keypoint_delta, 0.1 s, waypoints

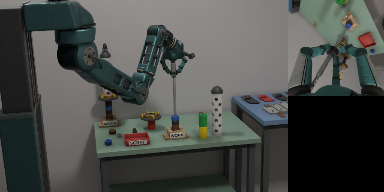R 114 412 1893, 3 90 44, -90 22 -38, 30, tips 0 -27 152, 15 9 150, -22 13 152. Base. Camera 721, -1 26 96, 100 4 0

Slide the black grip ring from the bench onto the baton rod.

R499610499489503496515497508t500505498i500500500m505496498 B500500500
